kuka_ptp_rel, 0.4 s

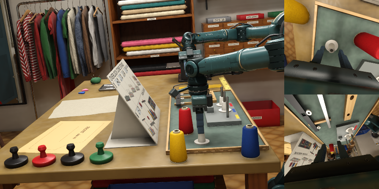R joints 82 63 -82 82 -51 78 -76, 494 -271 154, -2 70 -71, -100 -1 1, 36. L joints 92 48 -102 94 -90 80 -133, 491 246 64, 0 0 -100, 0 -100 0, 46. Torso joints 428. Base. Camera 539 1387 476, 12 -96 -24, -99 -10 -10

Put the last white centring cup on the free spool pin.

L: PTP_REL {A1 -3.44, A2 -0.81, A3 -1.05, A4 -1.20, A5 -2.37, A6 -3.44, A7 0.18}
